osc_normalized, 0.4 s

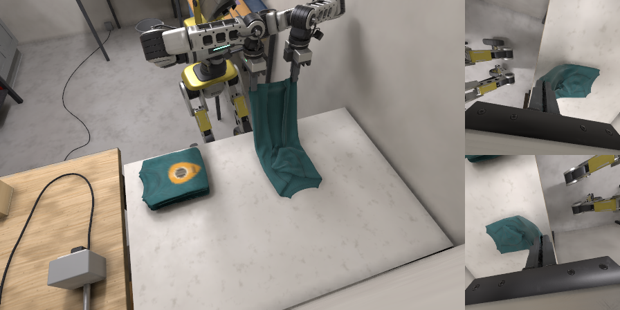R 374 8 249, 10 -2 -99, -98 14 -10, 4. L 397 165 248, 10 -1 -100, 98 -14 10, 4. Base. Camera 990 -345 856, -52 22 -83, 43 90 -3

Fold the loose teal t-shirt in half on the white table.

[0.000, 0.000, 0.000, 0.000, 0.000, 0.000, 1.00, 0.000, 0.000, 0.000, 0.000, 0.000, 0.000, 1.00, 0.497, 0.000, 0.003]
